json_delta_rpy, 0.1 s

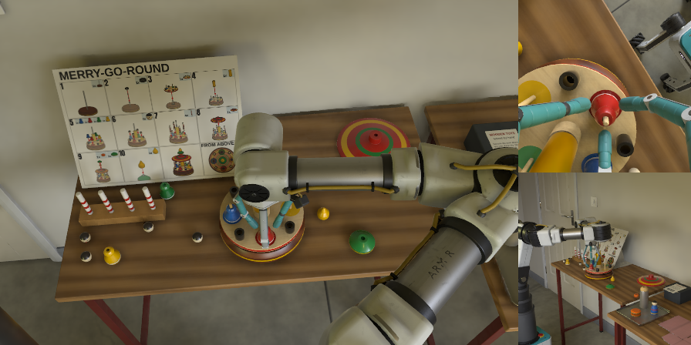R 440 -214 94, -1 -1 -100, -34 94 0, 37, tips 0 -24 200, 21 13 200, -21 13 199. Base. Camera -40 -152 979, 58 -7 -81, -18 -98 -4

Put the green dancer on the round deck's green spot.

{"arm": {"position": {"x": -0.8, "y": 9.3, "z": 11.5}, "rotation": {"roll": 0.0, "pitch": 0.0, "yaw": 1.0}}}
